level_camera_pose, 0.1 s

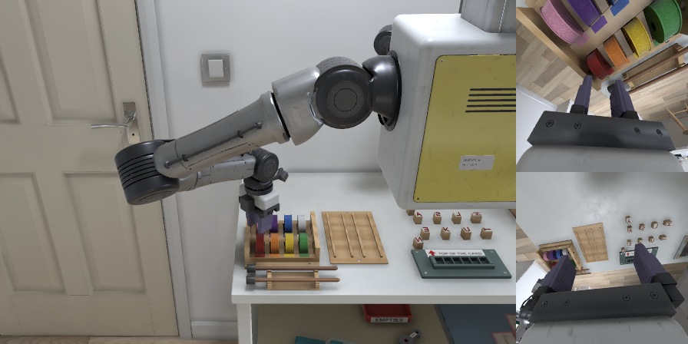R 337 496 1272, 0 100 0, 100 0 -1, 94. L -7 714 1015, 0 100 0, 66 0 -75, 32. Base. Camera 824, -1 49 87, 100 1 0
R584624568500600500600500499094 L498678504500600500566500425032 B500500500

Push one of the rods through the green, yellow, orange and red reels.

L496678498500600500552500415032
